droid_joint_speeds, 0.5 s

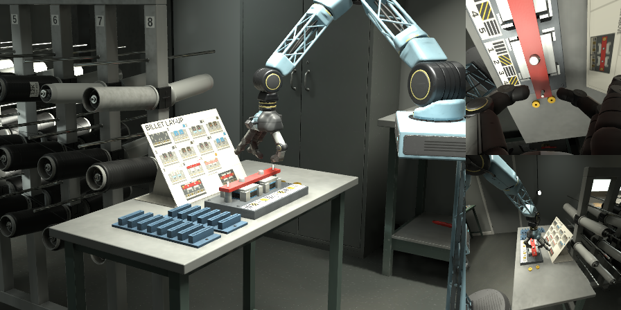R joints 55 49 50 119 -60 43 72, 604 -152 972, 0 -1 -100, 79 -61 0, 46, tips 0 -36 158, 30 123 158, 0 34 160, -30 121 160. Torso joints 628. Base. Camera 256 2115 1509, 20 -95 -22, -98 -20 0

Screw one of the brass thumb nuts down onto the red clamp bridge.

[0.15, 0.13, -0.29, -0.06, -0.11, -0.20, 0.18, 0.69, 0.000, 0.000, 0.000, 0.000, 0.000, 0.000, 0.000, 0.000, 0.000, 0.000, 0.000, 0.000, 0.000, 0.000, 0.000, 0.000]
